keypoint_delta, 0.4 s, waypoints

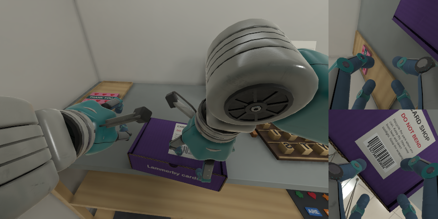R 74 243 179, 1 95 32, 100 0 -5, 65, tips 0 -39 123, 39 0 123, 0 39 123, -38 0 123. L -118 187 222, -2 54 84, 86 44 -27, 38, tips 0 26 123, 25 0 123, 0 -25 123, -26 0 123. Base. Head 3 35. Camera 1144, 0 58 82, 100 0 0

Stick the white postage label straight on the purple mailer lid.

R515525462498474549498474555t500501500i500500500m500501500r500500500 L500500501503502498495498500t500500500i500500500m500500500r501500499 B500500500 E500500
